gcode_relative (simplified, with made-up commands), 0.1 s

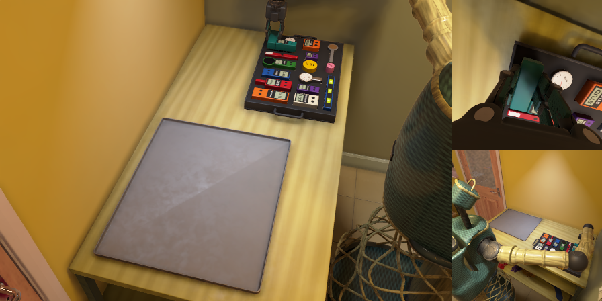R 747 -650 873, 0 0 -100, -99 -14 0, 36. Base. Camera 326 936 1899, 26 -63 -73, -93 -38 0

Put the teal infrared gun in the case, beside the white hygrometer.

G91 G1 X-0.2 Y0.1 Z-1.3 A0.0 B0.0 C0.0 S29.7
